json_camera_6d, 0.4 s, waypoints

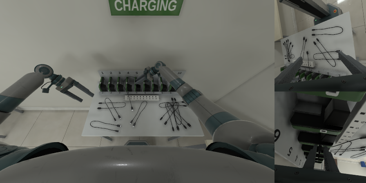R -2 -95 876, -71 39 59, 0 83 -55, 24. L -364 44 655, 55 59 60, -83 30 46, 128. Base. Head 0 56. Camera 803, 0 -56 -83
{"right": {"position": [-0.002, -0.095, 0.876], "rotation": [0.706, 0.393, 0.589, -0.004, 0.834, -0.552], "gripper": 0.024}, "left": {"position": [-0.364, 0.044, 0.655], "rotation": [-0.090, 0.751, -0.654, -0.832, 0.305, 0.464], "gripper": 0.128}, "base": [0.000, 0.000, 0.000], "head": [-0.002, 0.977]}

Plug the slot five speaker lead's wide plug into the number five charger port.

{"right": {"position": [0.066, -0.128, 0.809], "rotation": [0.735, 0.437, 0.519, -0.044, 0.795, -0.605], "gripper": 0.024}, "left": {"position": [-0.363, 0.044, 0.655], "rotation": [-0.090, 0.751, -0.654, -0.832, 0.305, 0.464], "gripper": 0.128}, "base": [0.000, 0.000, 0.000], "head": [-0.001, 0.976]}
